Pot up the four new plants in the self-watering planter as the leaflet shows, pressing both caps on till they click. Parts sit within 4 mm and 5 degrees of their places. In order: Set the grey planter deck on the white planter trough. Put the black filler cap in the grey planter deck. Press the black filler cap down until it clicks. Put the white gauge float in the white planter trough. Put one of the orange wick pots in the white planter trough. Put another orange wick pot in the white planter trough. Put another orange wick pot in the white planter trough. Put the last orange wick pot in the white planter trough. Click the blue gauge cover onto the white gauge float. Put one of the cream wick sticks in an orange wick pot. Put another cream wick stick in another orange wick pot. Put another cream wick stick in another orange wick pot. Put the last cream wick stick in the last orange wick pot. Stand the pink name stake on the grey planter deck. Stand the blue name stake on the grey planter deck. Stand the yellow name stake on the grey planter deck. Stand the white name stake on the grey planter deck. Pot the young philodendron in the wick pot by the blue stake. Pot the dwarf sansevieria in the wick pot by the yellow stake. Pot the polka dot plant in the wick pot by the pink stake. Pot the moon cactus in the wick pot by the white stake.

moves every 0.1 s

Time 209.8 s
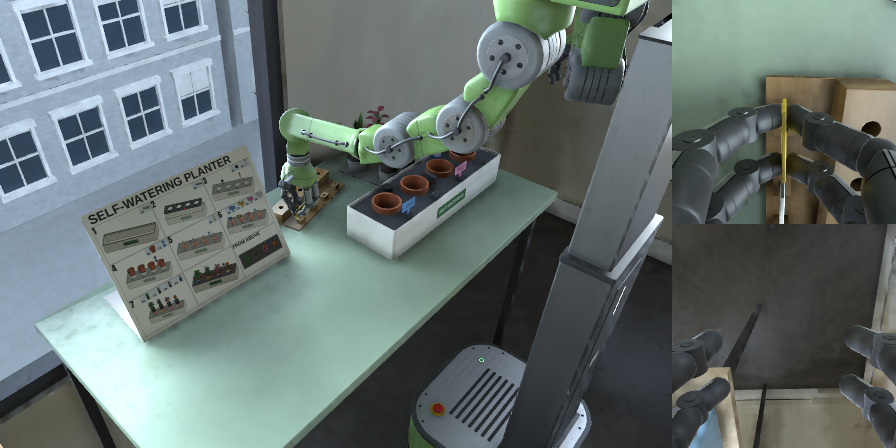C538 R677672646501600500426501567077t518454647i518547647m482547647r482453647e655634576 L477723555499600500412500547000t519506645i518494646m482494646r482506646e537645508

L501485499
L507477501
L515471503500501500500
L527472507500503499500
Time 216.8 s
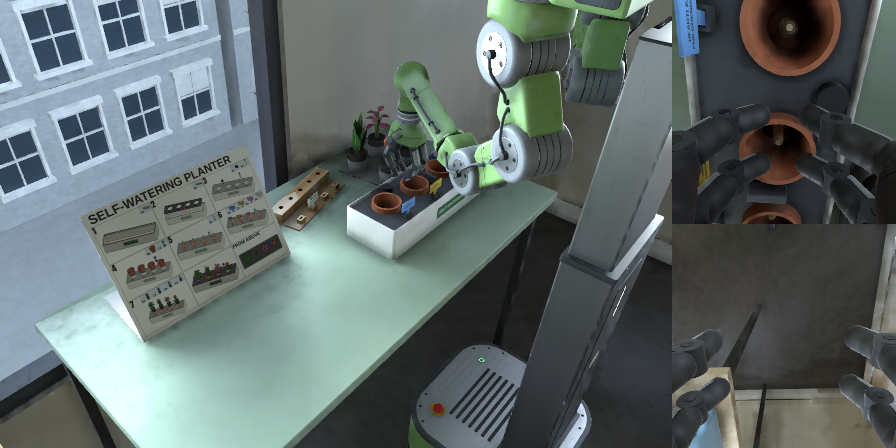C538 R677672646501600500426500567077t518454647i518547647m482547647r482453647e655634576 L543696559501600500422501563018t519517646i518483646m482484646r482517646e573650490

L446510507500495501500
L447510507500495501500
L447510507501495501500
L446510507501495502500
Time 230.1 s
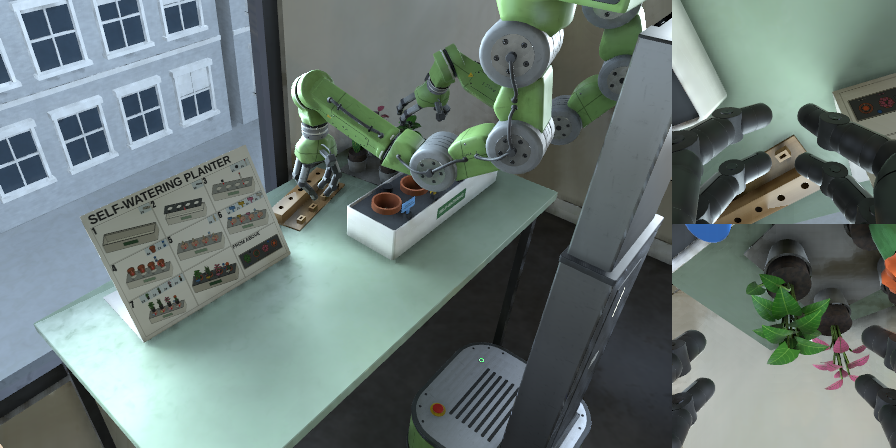C538 R562689621484583554404499472100t518442647i518558647m482558647r482442647e639656553 L488688524502600500411501454016t519516647i518484646m482484647r482516646e553646490

R496525499 L466498458499484502500
R498514503 L474497454500484502500
R501506502 L483497450500484501500
L491497447499484501500
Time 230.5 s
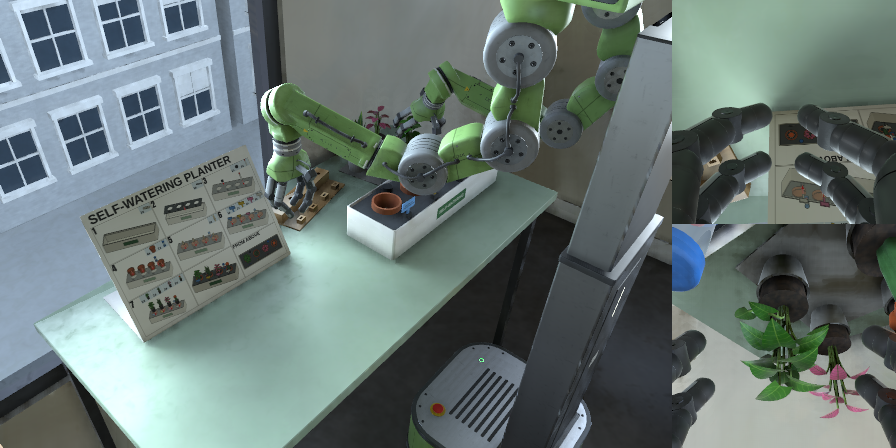C538 R561697621483582555405500470100t518442647i518558647m482558647r482442647e639658552 L476687504501600500425501434016t519516647i518484646m482484647r482516646e547646485

R502499500 L498498446499485501500
L502498445500486501500
L504499445500486500500
L504499447499486500500
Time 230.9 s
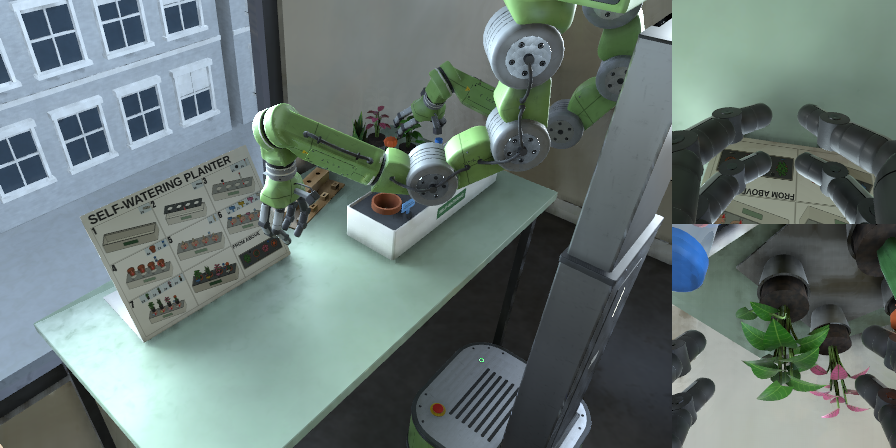C538 R561696621483582555405500470100t518442647i518558647m482558647r482442647e639658552 L475687480500600501441501419016t519516647i518484646m482484647r482516646e549646477

L504498451499487500500
L504498458499489500500
L503499471499493500500
L502499483499496500500
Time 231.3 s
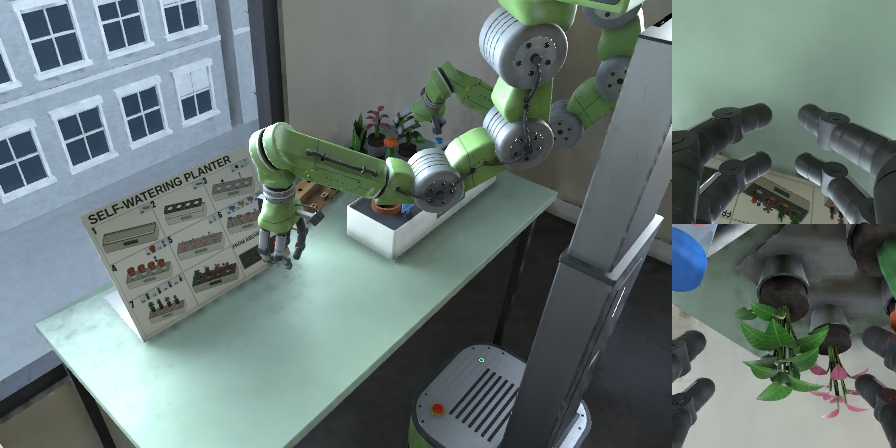C538 R561696621483582555405500470100t518442647i518558647m482558647r482442647e639658552 L476687462500600500455500411016t519516647i518484646m482484647r482516646e549646472

L502499493
hold
hold
hold
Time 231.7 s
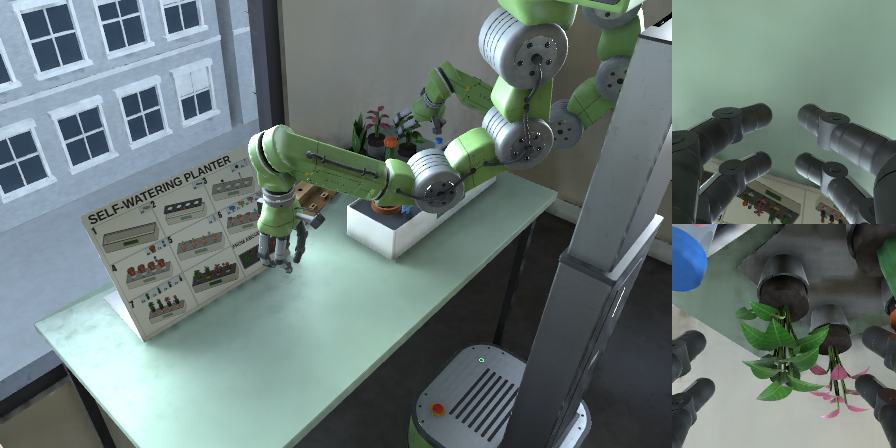C538 R561696621483582555405500470100t518442647i518558647m482558647r482442647e639658552 L476687460500600500456500410016t519516647i518484646m482484647r482516646e549646471

hold
R502499500
L502499501
R502499501
L502498501
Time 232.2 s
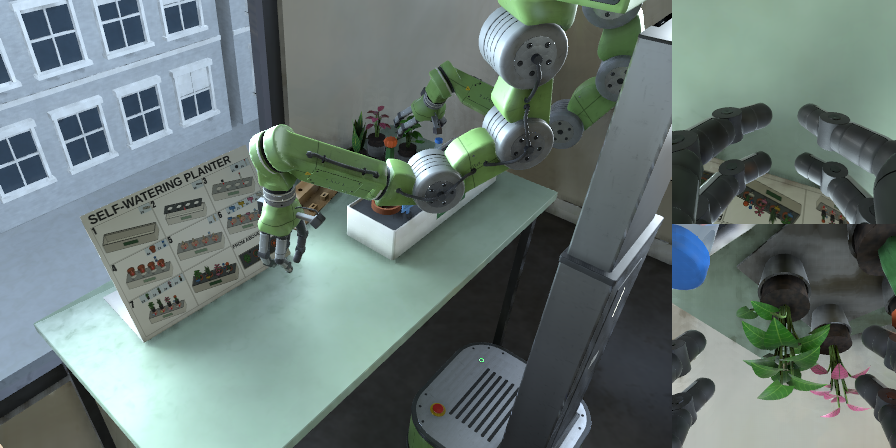C538 R561696621483582555405500470100t518442647i518558647m482558647r482442647e639658552 L477686461500600500456500410016t519516647i518484646m482484647r482516646e549646472

hold
hold
R501505503
R499511506
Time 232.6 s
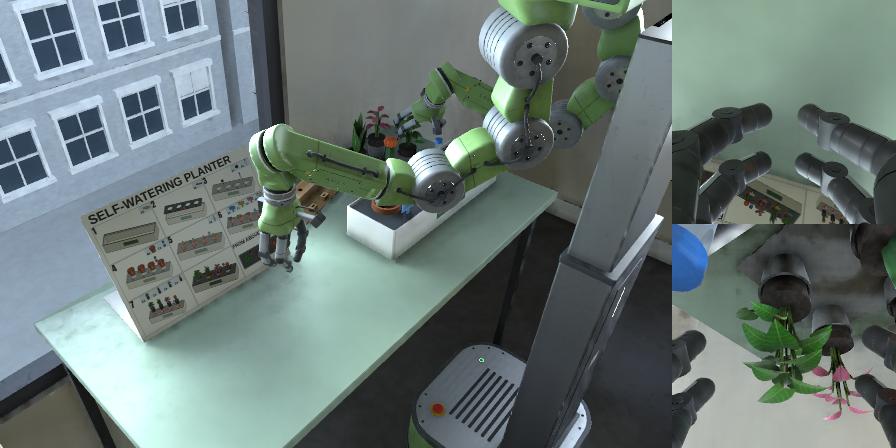C538 R561698622483582554405500470100t518442647i518558647m482558647r482442647e639658553 L477686461500600500456500410016t519516647i518484646m482484647r482516646e550646472

R497518512
R495524517
R495527519500499501500
R495527518
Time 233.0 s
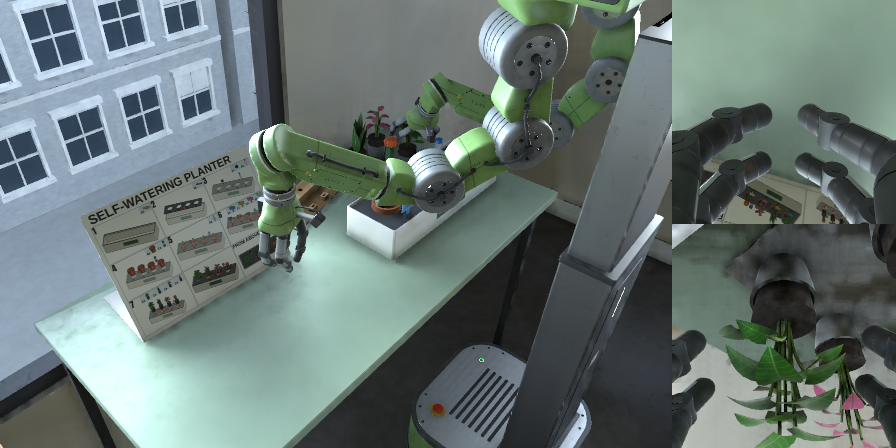C538 R558709630483582554405500469100t518442647i518558647m482558647r482442647e636659555 L477686461500600500456500410016t519516647i518484646m482484647r482516646e550646472

R496525516
R497522514
R498516510
R499509506
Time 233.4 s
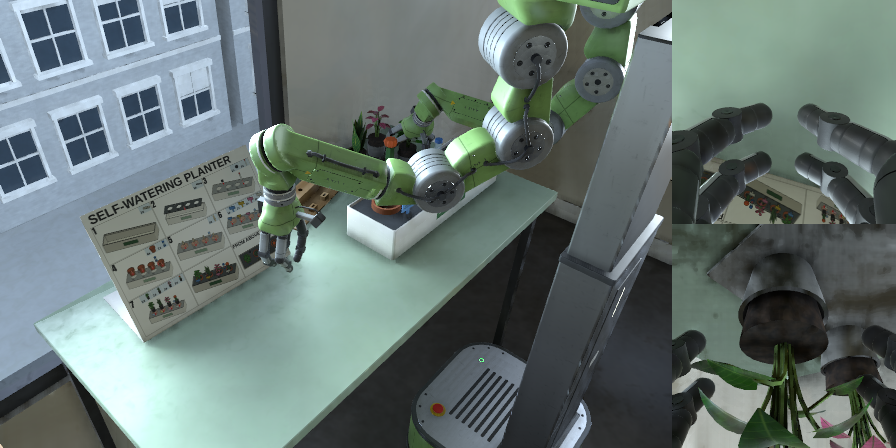C538 R556717635482582554405500469100t518442647i518558647m482558647r482442647e632660558 L477686461500600500456500410016t519516647i518484646m482484647r482516646e550646472

R500504503
R501501501
hold
Rt500503500i500497500m500498500r500503500
Rt500509500i500492500m500492500r500508500
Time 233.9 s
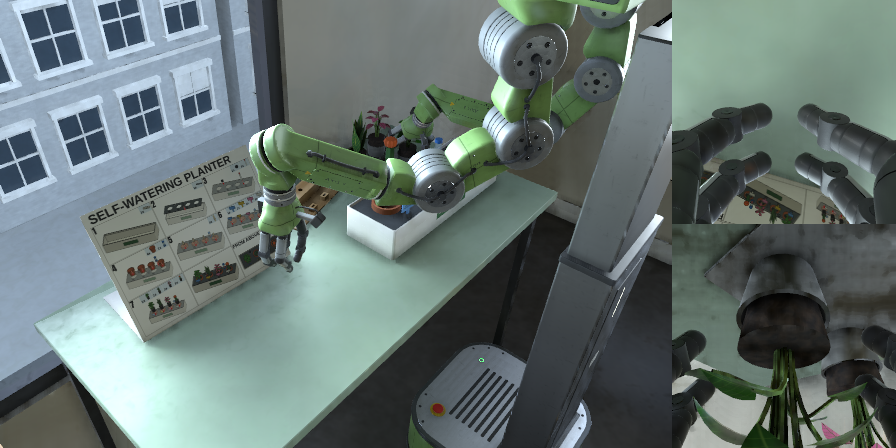C538 R556718636482582554405500469099t518443647i518558647m482558647r482443647e632660559 L477686461500600500456500410016t519516647i518484646m482484647r482516646e550646472

Rt500512500i500488500m500488500r500512500
Ri500488500m500488500r500512500
Rt500505500i500488500m500488500r500512500
Rt500494500i500488500m500501500r500512500
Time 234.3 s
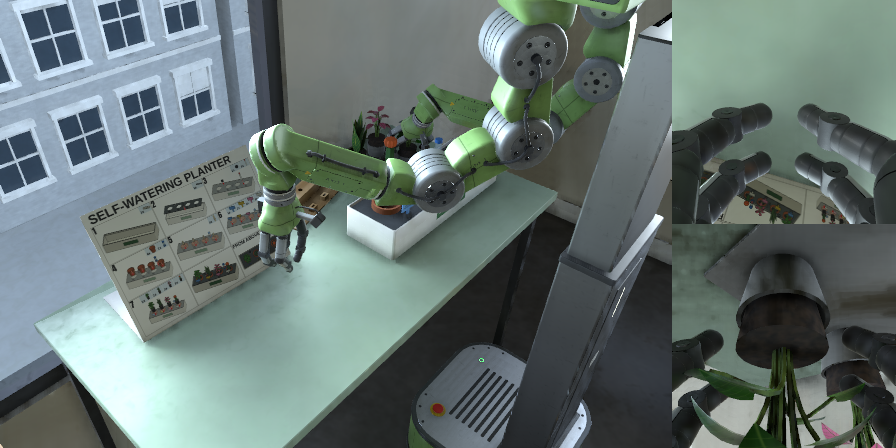C538 R556718636482582554405500469074t518454647i518544647m482546647r482457647e632660559 L477686461500600500456500410016t519516647i518484646m482484647r482516646e550646472

Rt500491500i500488500r500512500
Ri500488500r500497500
Rt500509500i500493499m500488500r500507499
Rt500519499i500485496m500477497r500517496
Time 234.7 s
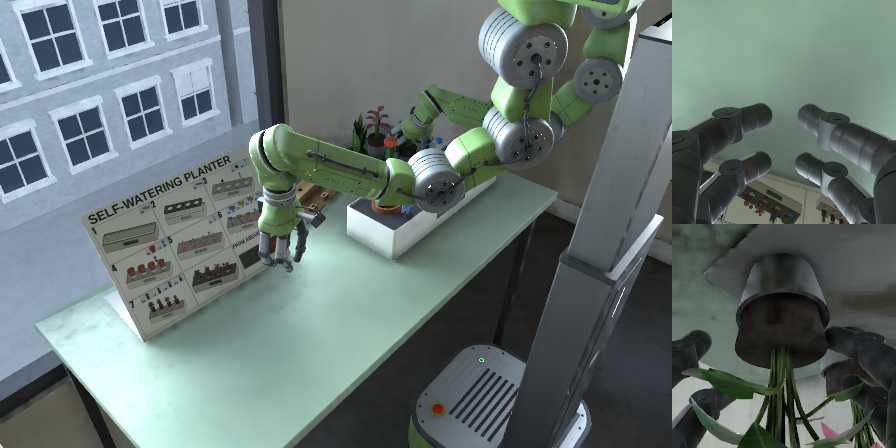C538 R556718636482582554405500469069t518448647i518533647m482546647r482463647e632660559 L477686461500600500456500410016t519516647i518484646m482484647r482516646e550646472

Rt500524498i500476493m500469495r500528493
Rt500517498i500476493m500471495r500519495
Rm500474495r500506499
Rt500513498i500483494m500477495r500497502
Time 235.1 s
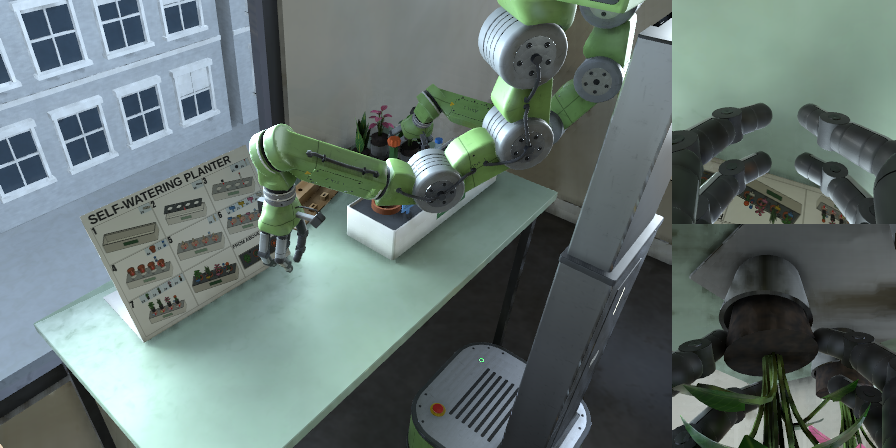C538 R556718636482582554405499469050t518459646i518525645m482538646r482485641e632660559 L477686461500600500456500410016t519516647i518484646m482484647r482516646e550646472

Rm500478496r500496503
Rt500512499r500499501
Rm500477495r500502499
R501498500
R501492500e499501501 Le501496500
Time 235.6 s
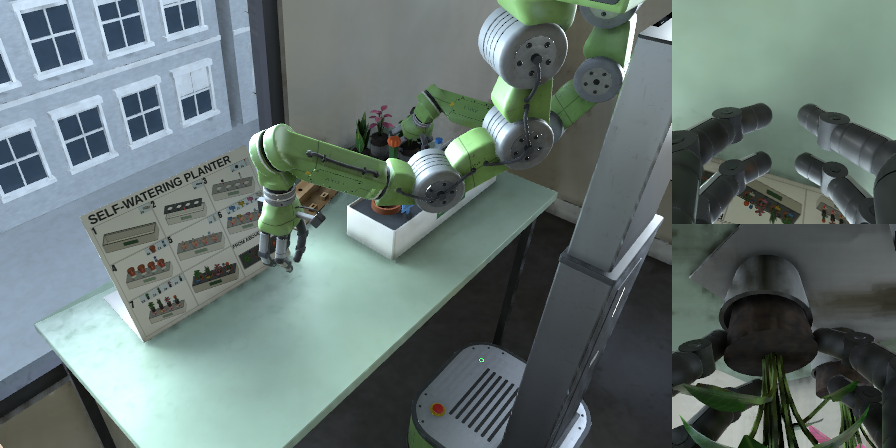C538 R556718636482582554405500469050t518459646i518525645m482538646r482481643e632660559 L477686461500600500456500410016t519516647i518484646m482484647r482516646e550646472

R502485500
R502475500m500476495r500500501
R501466499
R501462495500498500500
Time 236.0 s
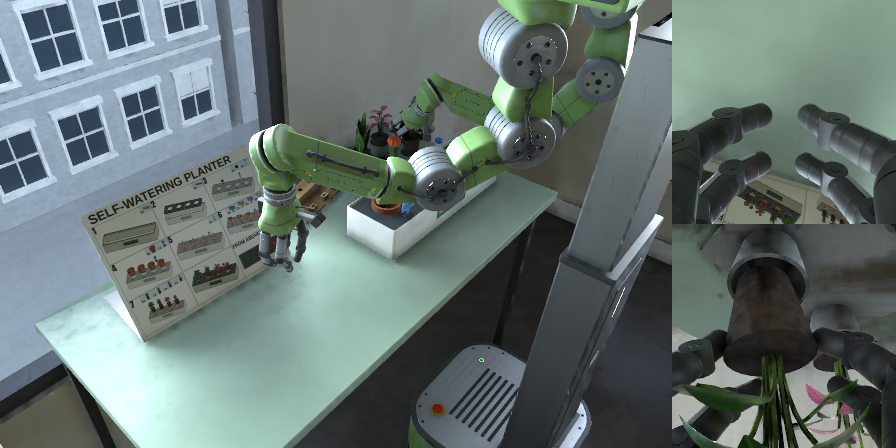C538 R556708636482582555405499469050t518459646i518525645m482538646r482481644e632660558 L477686461500600500456500410016t519516647i518484646m482484647r482516646e550645472

R501462490500496499500m500477495r500502500
R501462483499494499500
R501462477498492499500
R502469470498490499500
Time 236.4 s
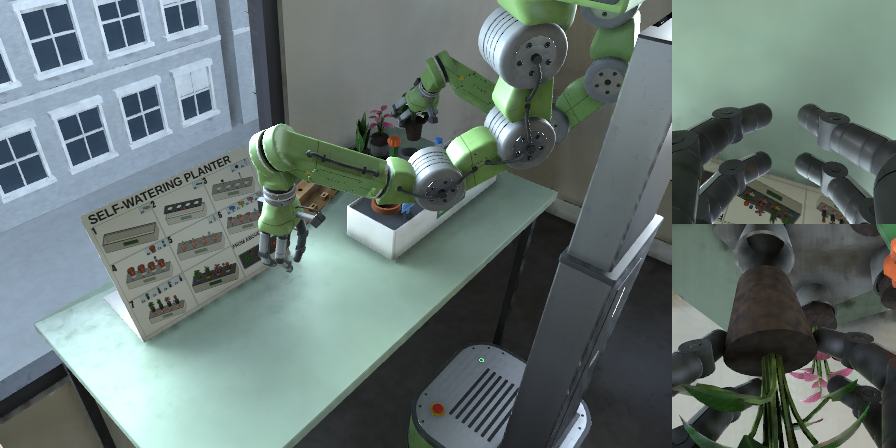C538 R556691628478583552408500461050t518459646i518525645m482538646r482481644e634657556 L477686461500600500456500410016t519516647i518484646m482484647r482516646e550645472

R502476464499490499500
R502484459499490499500
R501490456498489499500
R501495455498489499500
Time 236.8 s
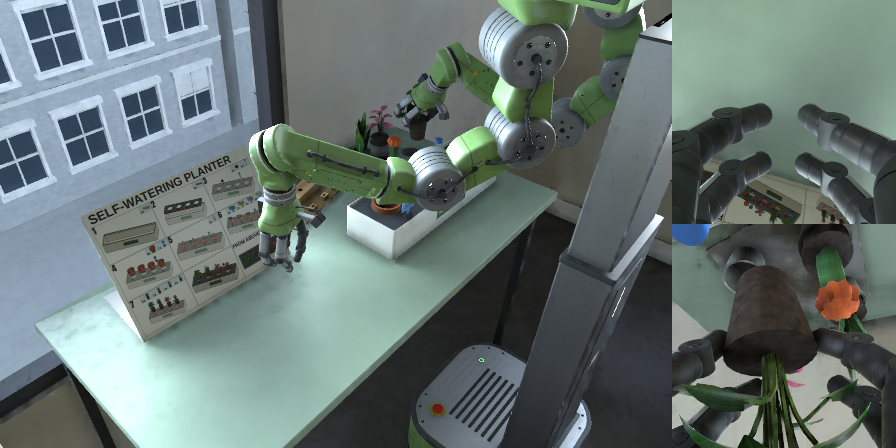C538 R556684611471584546415500447050t518459646i518525645m482538646r482481644e641657551 L477686461500600500456500410016t519516647i518484646m482484647r482516646e550645472

R500498455499490500500
R497500456499490500500
R494500456499490500500
R491500456499490500500
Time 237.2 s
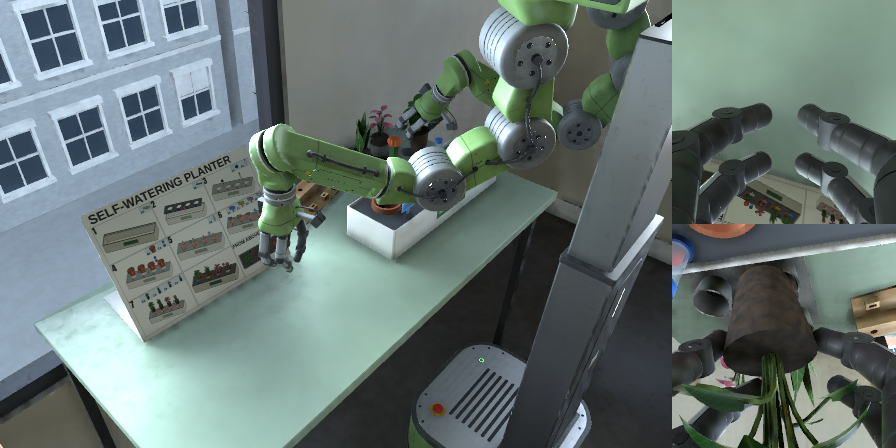C538 R554683592465584541424500435050t518459646i518525645m482538646r482481644e647657549 L477686461500600500456500410016t519516647i518484646m482484647r482516646e550645472

R489500457500489501500
R486500457500489501500r500501500
R483500458499490501500
R481500460499490501500
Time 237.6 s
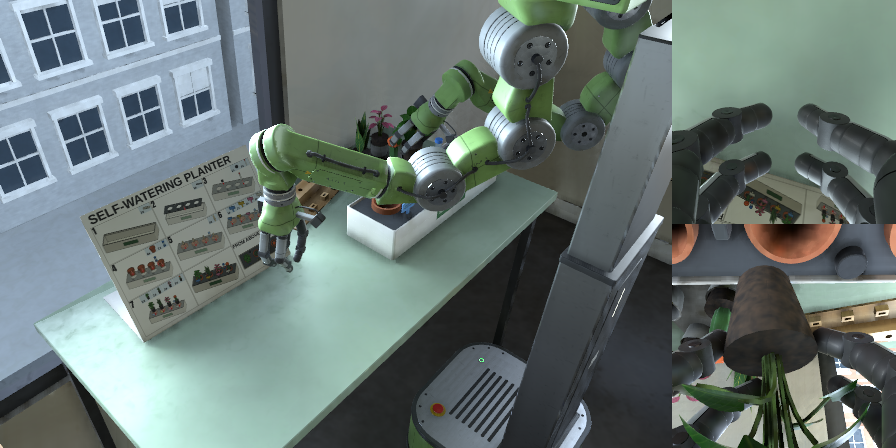C538 R547683573458584536435500424050t518459646i518525645m482538646r482480644e646657549 L477686461500600500456500410016t519516647i518484646m482484647r482516646e550645472

R480500460500490501500
R479501460500489501500
R480502461500489502500
R481506464501491502500
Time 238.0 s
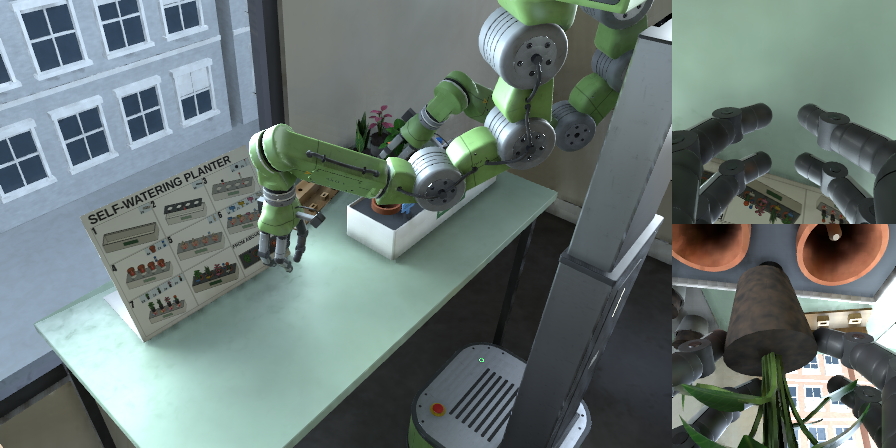C538 R537684556452583530447500415050t518459646i518525645m482538646r482480644e640657548 L476686461500600500456500410016t519516647i518484646m482484647r482516646e550645472

R484510469501492501500 L502499500
R490512480500494501500
R496512491
R501508497r500500501
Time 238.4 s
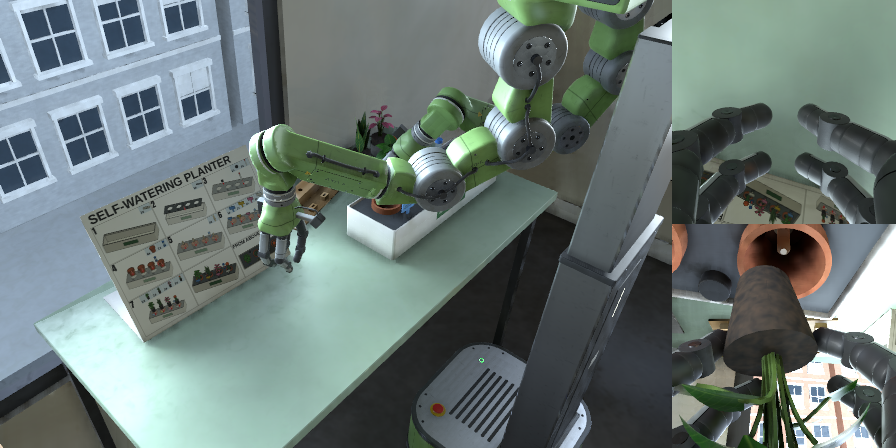C538 R532689546449582527454501411050t518459646i518525645m482538646r482480644e636658547 L477686461500600500456500410016t519516647i518484646m482484647r482516646e550645472

hold
R502500500
Ri500484495r500503500
hold
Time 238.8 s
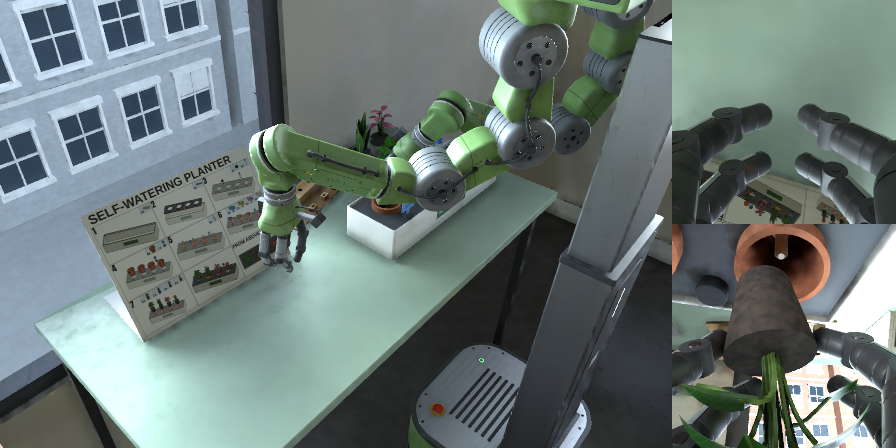C538 R532690546449582526454500411050t518459646i518525645m482538646r482479645e637658547 L477686461500600500456500410016t519516647i518484646m482484647r482516646e550645472

R501499500498500500500
R500499500497500499500
R501499500497500498500
R501500499496500497500
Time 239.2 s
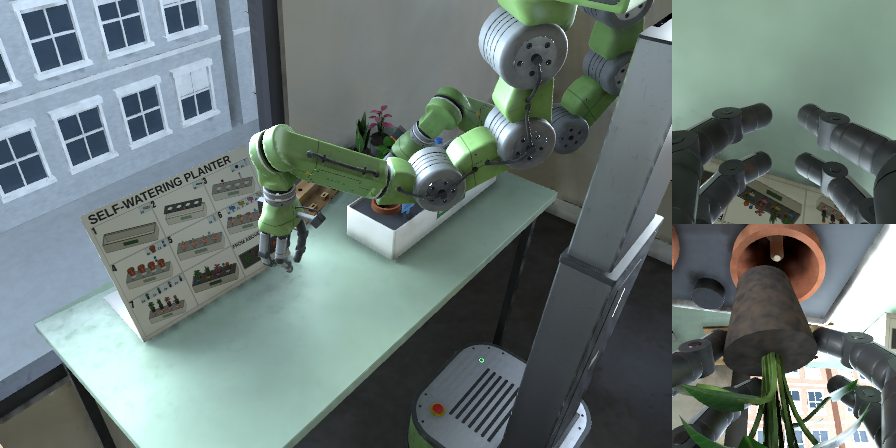C538 R532690546451584523454497411050t518459646i518525645m482538646r482480645e636658547 L477686461500600500456500410016t519516647i518484646m482484647r482516646e550645472

R501500499496500497500
R501500499496500498500
R501500498496500498500
R500500499496500497500
